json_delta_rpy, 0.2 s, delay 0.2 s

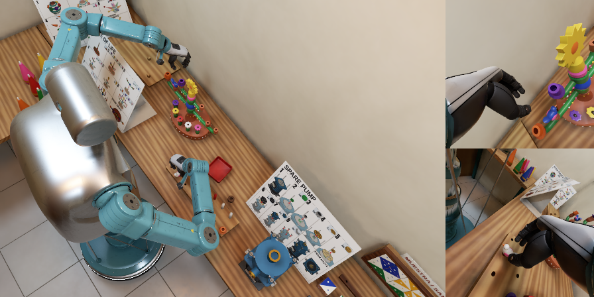R 333 -46 85, 0 0 -100, -12 99 0, 31, tips 15 24 124, 21 70 125, 4 70 126. L 541 320 262, 0 -1 -100, -99 12 0, 29, tips 15 -25 124, 21 -69 126, 4 -69 125. Base. Camera 50 -596 1532, 31 34 -89, 85 -53 10

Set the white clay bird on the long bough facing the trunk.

{"right": {"position": {"x": -0.2, "y": 0.0, "z": -12.4}}}
